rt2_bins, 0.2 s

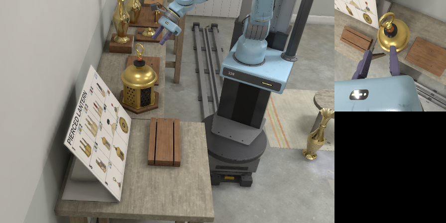R 497 -325 297, 62 -35 -71, -50 -87 0, 42. Base. Camera 1686 245 986, -71 -30 -63, -43 90 6

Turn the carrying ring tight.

0 134 124 129 142 153 129 105 128 128 128
